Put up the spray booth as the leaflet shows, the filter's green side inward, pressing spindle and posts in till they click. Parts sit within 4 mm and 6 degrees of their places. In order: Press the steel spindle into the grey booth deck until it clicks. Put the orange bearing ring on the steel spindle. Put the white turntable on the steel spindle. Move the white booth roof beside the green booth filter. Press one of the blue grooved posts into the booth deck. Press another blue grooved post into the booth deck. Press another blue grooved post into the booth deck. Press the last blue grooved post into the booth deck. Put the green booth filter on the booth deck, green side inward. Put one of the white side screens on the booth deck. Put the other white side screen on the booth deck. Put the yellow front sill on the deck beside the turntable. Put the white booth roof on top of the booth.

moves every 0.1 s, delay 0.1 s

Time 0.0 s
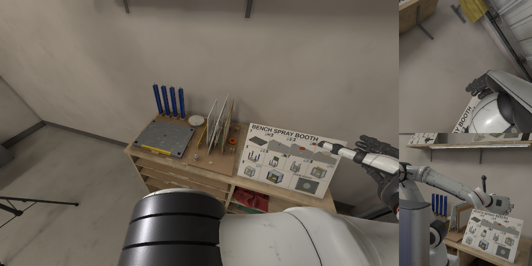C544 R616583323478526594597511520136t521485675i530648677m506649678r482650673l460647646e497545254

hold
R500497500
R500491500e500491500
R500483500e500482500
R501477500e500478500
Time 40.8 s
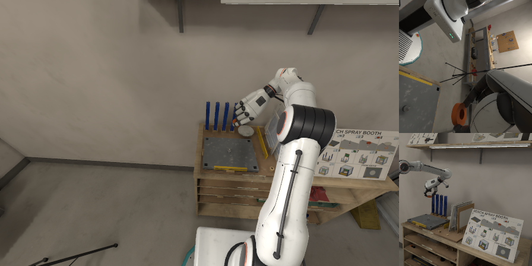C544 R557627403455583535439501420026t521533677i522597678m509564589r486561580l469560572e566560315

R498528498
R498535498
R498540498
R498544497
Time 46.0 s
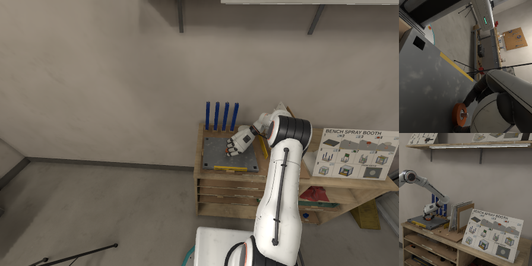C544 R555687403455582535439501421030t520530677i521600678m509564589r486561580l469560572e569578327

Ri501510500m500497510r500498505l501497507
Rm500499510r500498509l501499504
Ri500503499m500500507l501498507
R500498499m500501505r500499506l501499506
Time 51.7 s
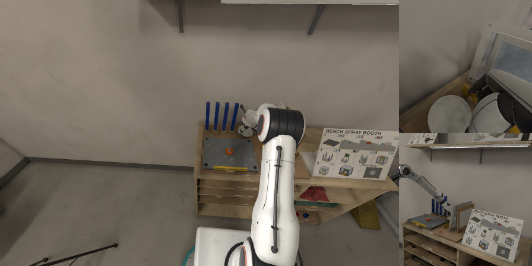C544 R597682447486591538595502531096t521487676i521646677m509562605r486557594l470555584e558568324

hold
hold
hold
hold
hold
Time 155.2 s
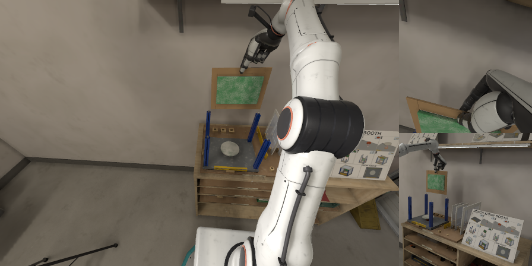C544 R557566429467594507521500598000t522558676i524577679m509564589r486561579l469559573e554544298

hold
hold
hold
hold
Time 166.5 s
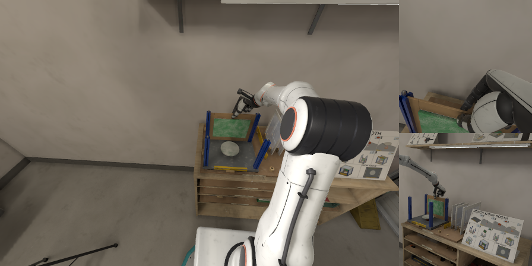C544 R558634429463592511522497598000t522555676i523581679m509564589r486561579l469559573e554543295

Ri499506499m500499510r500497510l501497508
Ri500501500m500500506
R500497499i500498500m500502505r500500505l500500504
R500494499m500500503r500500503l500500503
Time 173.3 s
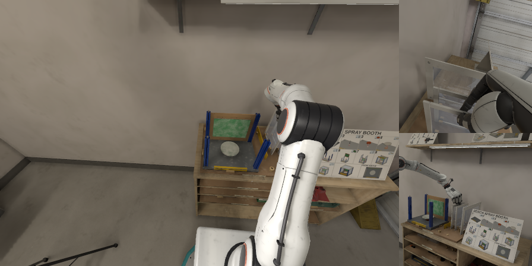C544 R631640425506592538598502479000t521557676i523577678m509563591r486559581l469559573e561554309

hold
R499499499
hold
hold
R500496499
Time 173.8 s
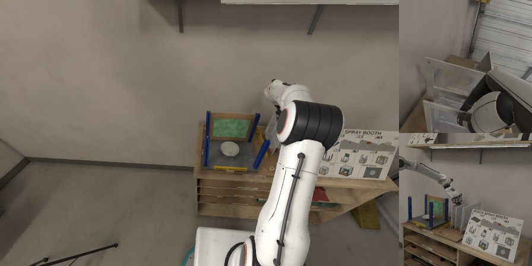C544 R630640425506592538598502479000t521557676i523577678m509563589r485560580l469560572e561554309

R500492499
R499485499
R498480499500500499500
R498472498
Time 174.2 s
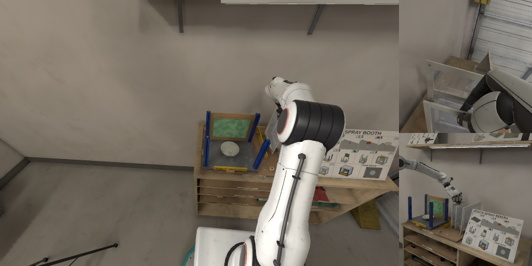C544 R630636425506592538598502479000t521557676i523577678m509563589r485560580l469560572e561553308

R498465498
R499456498
R498453497500500499500
R498450496
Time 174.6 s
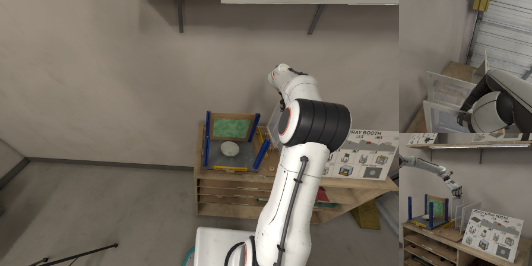C544 R630619424507592538598501479000t521557676i523577678m509563589r485560580l469560572e560550305

R499447495
R500446495
R499447494
R495449493499499500500
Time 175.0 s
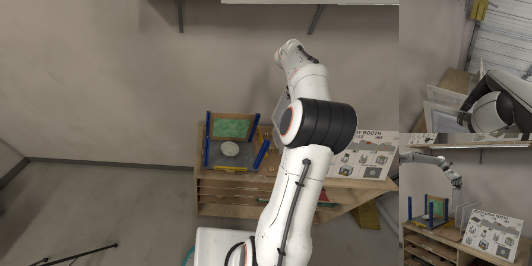C544 R629597422508592538598500479000t521557676i523577678m509563589r485560580l469560572e558548303

R490453491
R483460489
R476464487
R467471485
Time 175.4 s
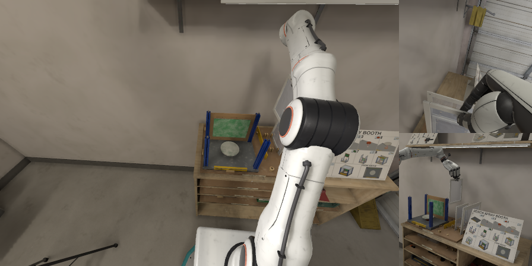C544 R623578418507592538598501479000t521557676i523577678m509563589r485560580l469560572e557547301

R460476483499500500500
R456481481
R453484480498500500500
R451485479
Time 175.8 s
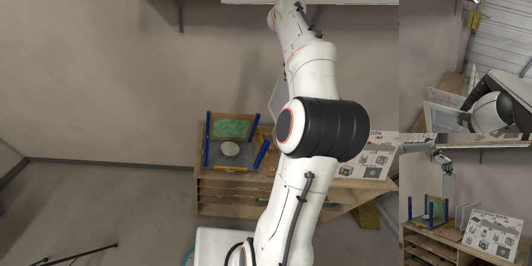C544 R606568411508592537598500479000t521557676i523577678m509563589r485560580l469560572e551542294

R450485479
R451486480498499501500
R450487481
R451491486498500501500
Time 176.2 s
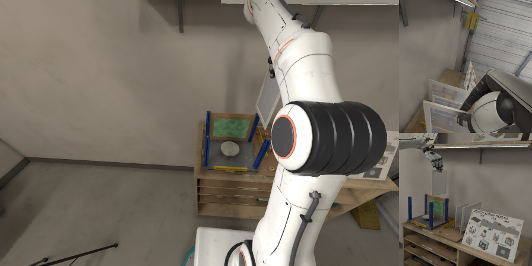C544 R584562403508593536598500480000t521557676i523577678m509563589r485560580l469560572e545538285

R450494490498500500500
R450498495
R448501499498499501500
R449505503
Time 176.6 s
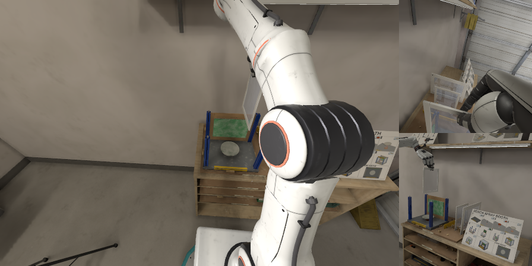C544 R563559400508593536598499479000t521557676i523577678m509563589r485560580l469560572e539537284

R448507507498500501500
R448509509498500500500
R448510510
R452509509499499501500
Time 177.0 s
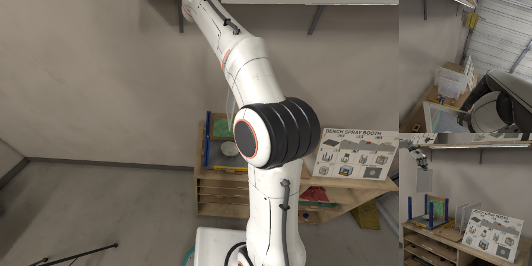C544 R540562403508594533598499479000t521557676i523577678m509563589r485560580l469560572e532541292

R457507508499499501500
R465506506
R473505505
R482503503499500501500
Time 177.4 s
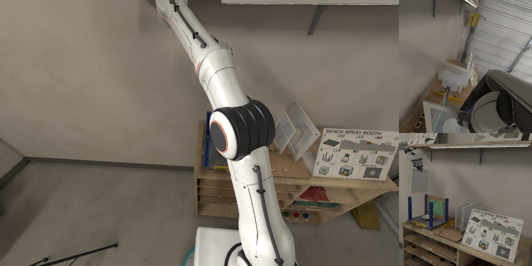C544 R522565407507594533598499480000t521557676i523577678m509563589r485560580l469560572e523549301

R489502502
R495501501
hold
hold
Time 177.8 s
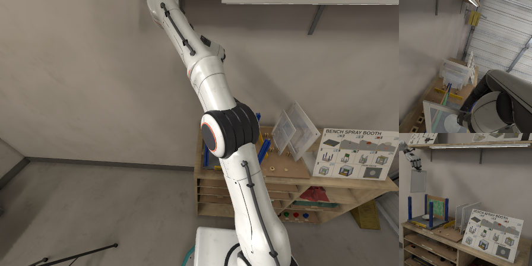C544 R517567408507595532598500480000t521557676i523577678m509563589r485560580l469560572e519554306

hold
hold
hold
R503499498
hold
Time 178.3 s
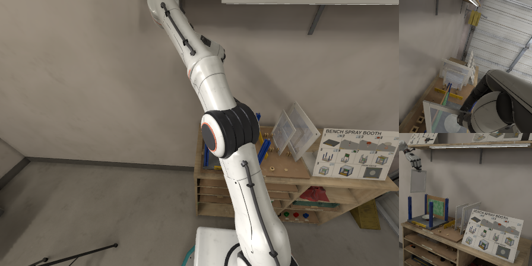C544 R517567408507595532598500480000t521557676i523577678m509563589r485560580l469560572e519554306

R503498498
hold
hold
hold
R501500498
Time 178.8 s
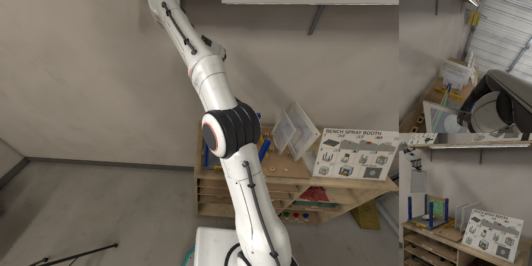C544 R518566408507595532598500480000t521557676i523577678m509563589r485560580l469560572e519553306

R501502498
R501503498500500499500
R501504498
R500504498
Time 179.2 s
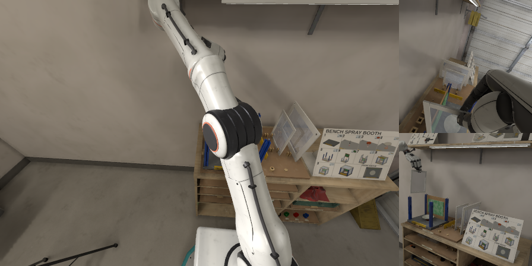C544 R518568408508595532598499480000t521557676i523577678m509563589r485560580l469560572e519553305

R501504498501501500500t506535484m500501500r500501499
R501504498
R501504498500501500500
R501504498
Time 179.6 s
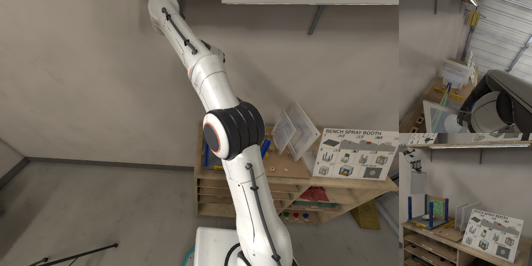C544 R518570408508594532598499479000t521557676i523577678m509564589r486561579l469560572e520551304

R501504498500501499500
R501503498
R501504498500500500500
R501504500
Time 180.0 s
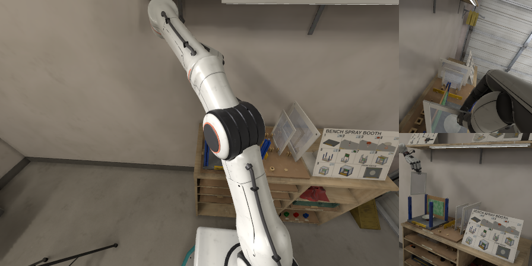C544 R518572408509594532597498478000t521557676i523577678m509564589r486561579l469560572e520551303

R502502501
R501502500
R501502498501500500500
R501501496502500500500
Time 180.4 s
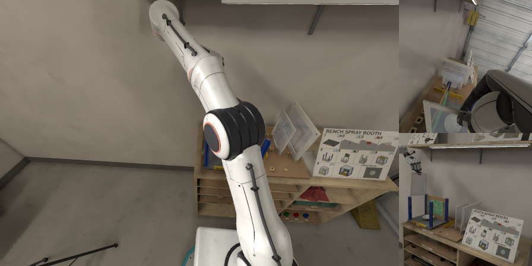C544 R518574409509594532598498478000t521557676i523577678m509564589r486561579l469560572e520551303

R501501494503500500500
R501501494
R501502494502500500500
R501502494502500500500
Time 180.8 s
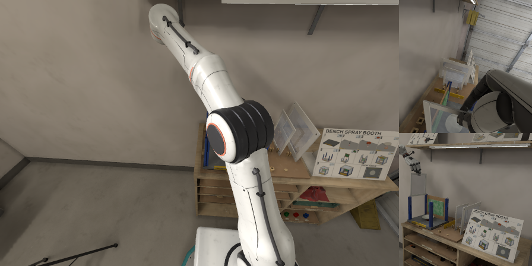C544 R518575407510593535597498478000t521557676i523577678m509564589r486561579l469560572e521548299

R501502493502500500500
R501502494502500500500
R501503496
R501503497
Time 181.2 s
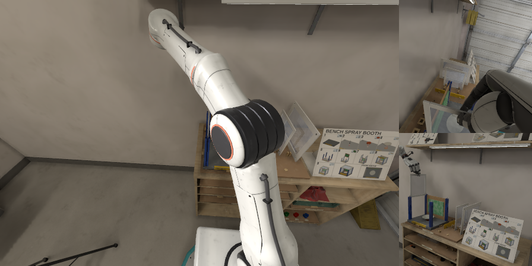C544 R517577406510592538598499478000t521557676i523577678m509564589r486561579l469560572e523545295

R501504497
R501503497
R502501498
R502500498
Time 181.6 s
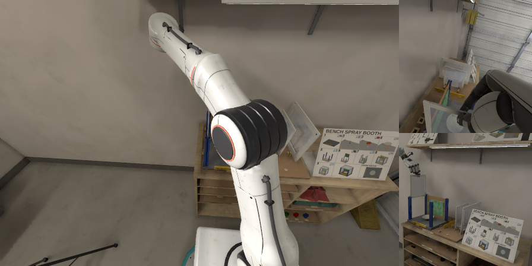C544 R517579405510592538598499478000t521557676i523577678m509564589r486561579l469560572e523545294

hold
hold
hold
R501500499
R502503499
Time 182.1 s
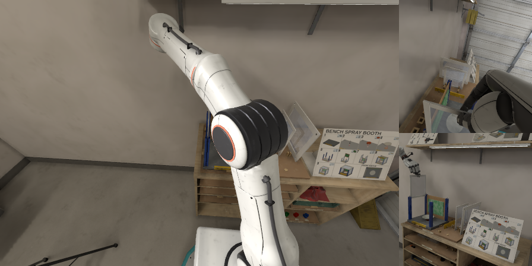C544 R517579405510592538598499478000t521557676i523577678m509564589r486561579l469560572e523544294

R502509499
R502514499500500501500
R501522498
R501529498
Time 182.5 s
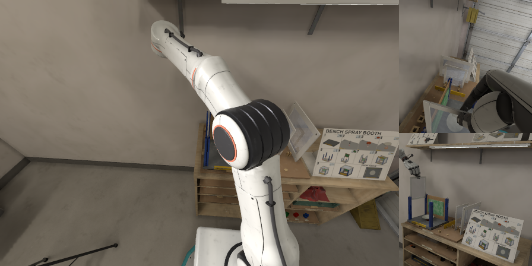C544 R517585405509592537598499478000t521557676i523577678m509564589r486561579l469560572e523544294

R501534498
R502536497
R502538497
R501539497
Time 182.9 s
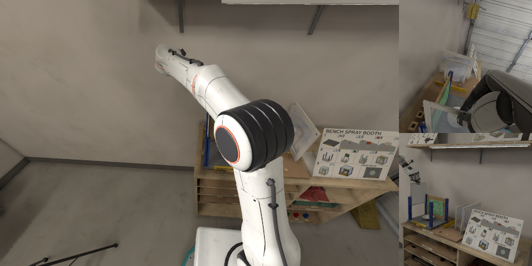C544 R517601405510592537598499478000t521557676i523577678m509564589r486561579l469560572e524543292

R501539498
R502539498
R502538497
R501535497
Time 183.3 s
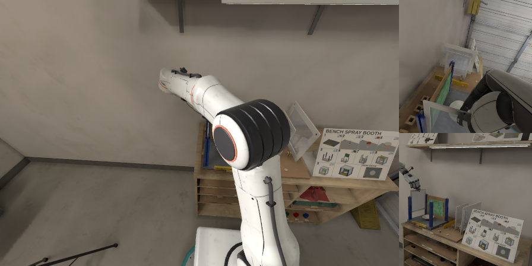C544 R517619406510592538598499478000t522557676i523577678m509564589r486561579l469560572e524544293

R501530497
R502525497
R502516497
R501510498
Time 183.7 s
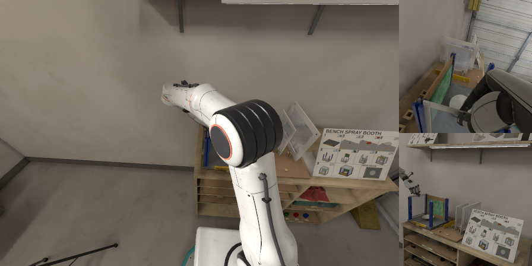C544 R517632405510592538598499478000t522557676i523577678m509564589r486561579l469560572e522546296

R501505498
R501502498
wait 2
R501499499500500500500
hold
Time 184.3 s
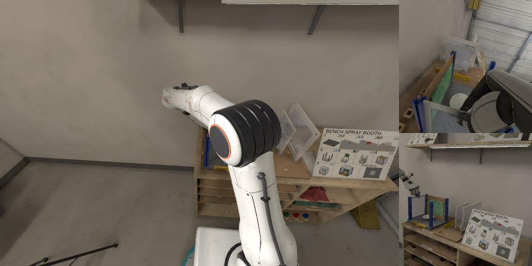C544 R517634406509592538598499479000t522557676i523577678m509564589r486561579l469560572e522546296

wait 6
Rt504525490i504475489
Rt501507498i501493498
Rt500499500i500501500r501500500l499500500
Rt500499500i500501500
Rt500499500i500502500
R501499499t500499500i500502500
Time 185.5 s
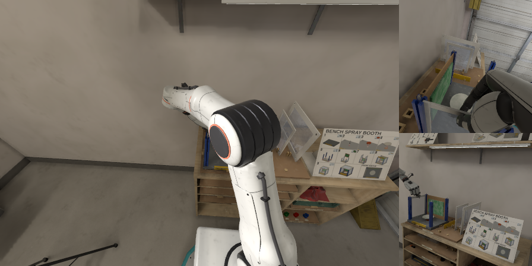C544 R517634406509592538598499479000t522555677i523579678m509564589r487561579l468560572e522546296

Rt500493499i499506499m500500503r499499502l501500502
Rt500491499i499508499m500497506r499499505l502497506
Rt500494500i499505500m500498511r499498505l501498504
Rm500500507r500498509l501498507
Rm499501506r500500506
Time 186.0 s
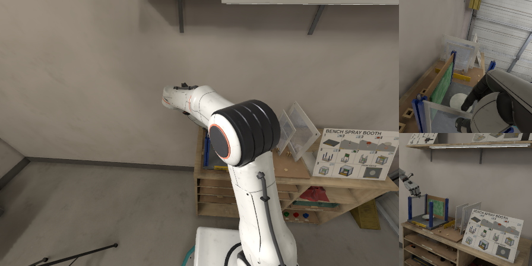C544 R517634406510592538598499479006t522547676i522587677m509562596r486559584l469557576e522546296

Rr500501505l500500504
Rm500500503r500500503l500500502
Rm500500503l501500502
Rr500499502
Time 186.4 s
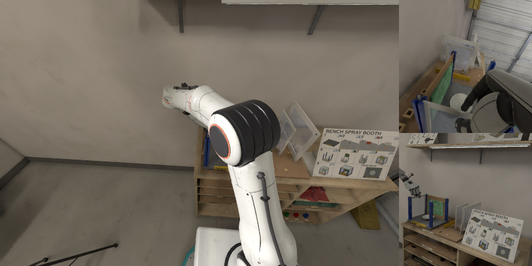C544 R517634406509592538598499479007t522547676i522586678m509562603r486558592l469556583e522546296

Rm500499502l501499502
R501496498r500499501
R501492497
R502485498
R503480499
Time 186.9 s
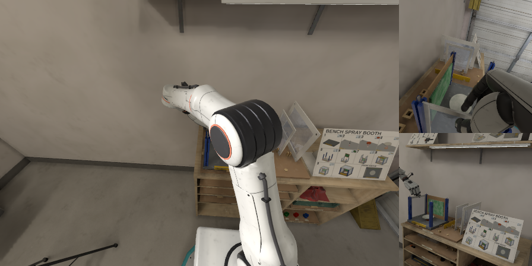C544 R517632405509592538598499479006t522547676i522586678m509562605r486557594l470555584e522546296

R508477500
R514477501
R522480503500500501500t500504499i500496499m500500499r500500499l500500499
R529482504t499500500i500501500m500500501r500500501l500500501
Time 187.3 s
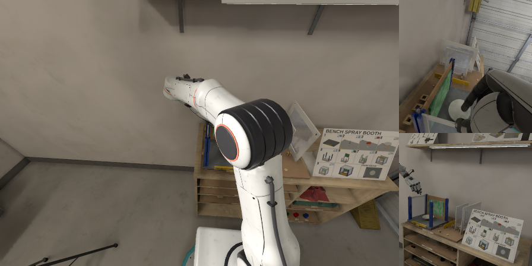C544 R520624406509592538598499479006t522547676i522586678m509562605r486557594l470555584e524544294

R537490504t500505499i500496499m500500499r500500499l500500499
R544496505t501509498i502492498m500500496r500500496l501501496
R549501505t501513496i502488496l501501496
R550503506501500501500t499495501i499505501m500500502r500500502l500500502
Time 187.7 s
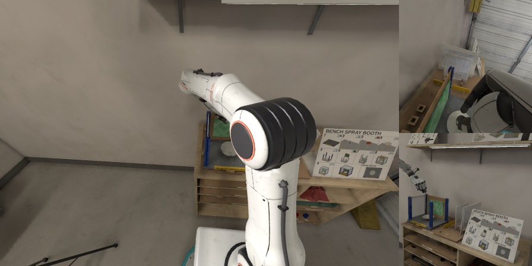C544 R538619408508592538598500479000t522555675i524579676m509562602r486557591l470556581e530541291

R551504506i498509503m500500503r500500503l500500503
R552504506m500500503r500500503
R552504506t500497501l501500501
R551504506
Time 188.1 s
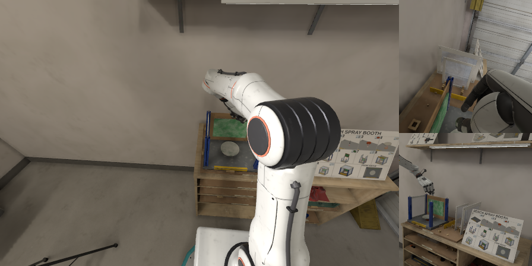C544 R560621411507592538598501479004t521548676i522585678m509562605r486557593l470556584e537540290

R550504505501500500500
R551504505
R551504506
R551504506
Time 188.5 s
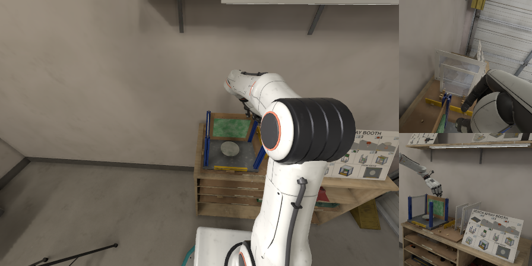C544 R583624414506592538598502480005t521547677i522585678m509562605r486557594l470556584e543541292

R551504506501500500500
R552504506
R551505506
R550505507
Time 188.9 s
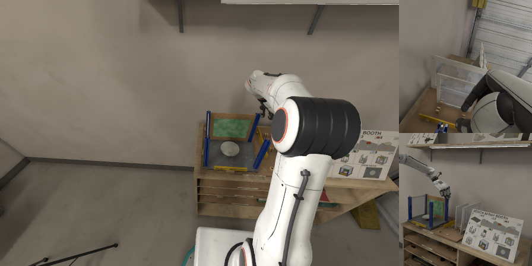C544 R605626417506592538598502480005t521547677i522585678m509562605r486557594l470556584e549543295

R551504507501500500500
R550504506
R547504506
R540504506
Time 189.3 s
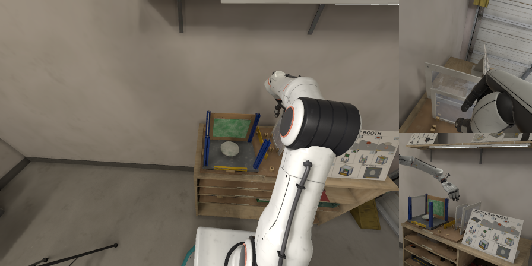C544 R627628419505592538598503480005t521547677i522585678m509562605r486557594l470556584e557547301

R533503504
R526502503
R518500502
R510500501
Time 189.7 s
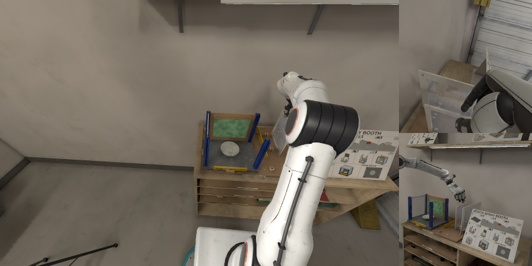C544 R640630421505592538598503480005t521547677i522585678m509562605r486557594l470556584e564551305

R504499500
hold
hold
hold
hold
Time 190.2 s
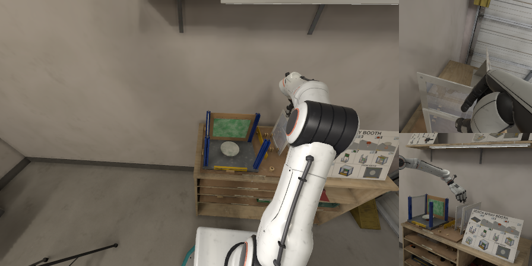C544 R642630421505592538598503480005t521547677i522585678m509562605r486557594l470556584e565552306

hold
R499499500
R498499500
hold
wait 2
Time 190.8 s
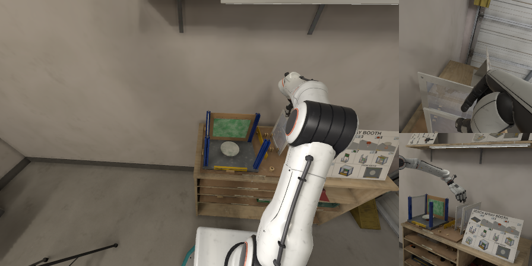C544 R642630422506592538598502480005t521547677i522585678m509562605r486557594l470556584e565552306

R500502499
R500506500
R500511501
R500514501
R500516501
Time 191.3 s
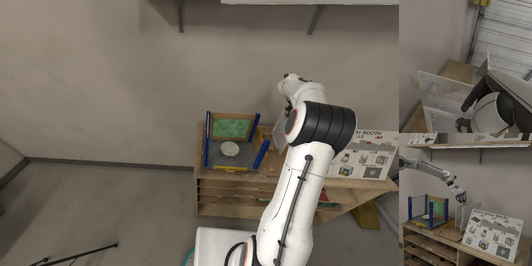C544 R642633422506592538598502480005t521547677i522585678m509562605r486557594l470556584e565553307

R501514500
R500512500
R500509499
R499505499
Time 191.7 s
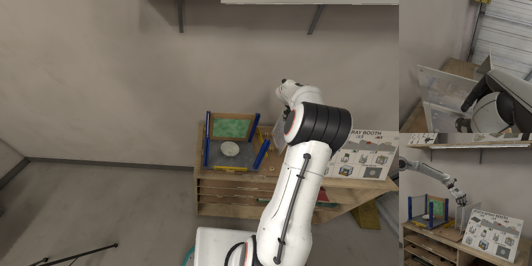C544 R642639423506592538598502480005t521547677i522585678m509562605r486557594l470556584e566555309

R500502499
hold
hold
Rt500503500i500497500
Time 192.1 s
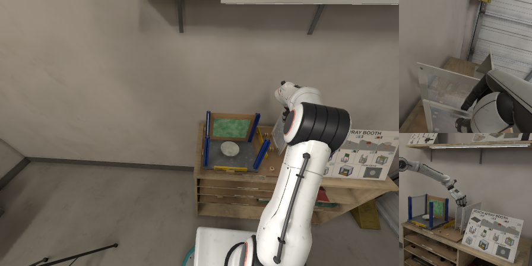C544 R642641423506592538598502480005t521547677i522585678m509562605r486557594l470556584e566555309

Rt500506500i500495500
R499499499
Rt500505500i501495500
Rt500504500i501495500
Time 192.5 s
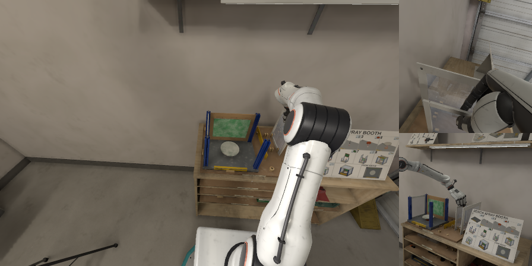C544 R642641423506592538598502480000t521553677i523581678m509562605r486557594l470556584e566555309

Rt500504500i501495500
Rt501505498i501494498
Rt502519493i503481492m500500497r500501497l500500497
Rt504532486i506469485m500499495r500500496l500500496
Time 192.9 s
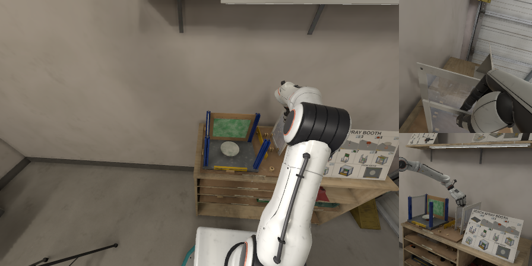C544 R642641423506592538598502480000t521555677i523577678m509562605r486557594l470556584e566555309

Rt504535484i506466483r500500496l501500496
Rt505535484i507466483m500500495r500500496l501501496
Rm500500495r500500496
Rm500500496r500501496l500501497
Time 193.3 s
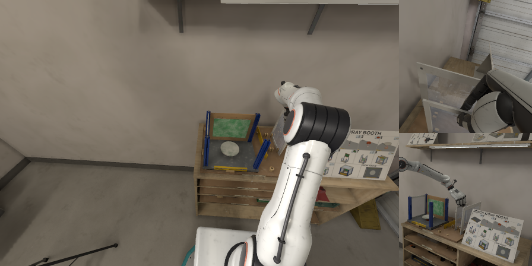C544 R642641423506592538598502480000t521557676i523576678m509561598r486557588l470557579e566555309

Rm500500496r499501496l500501497
Rm500500496r499501496l500501497
Rm500500496r499501496l500501497
R500496498m500501496r500501497l500501497
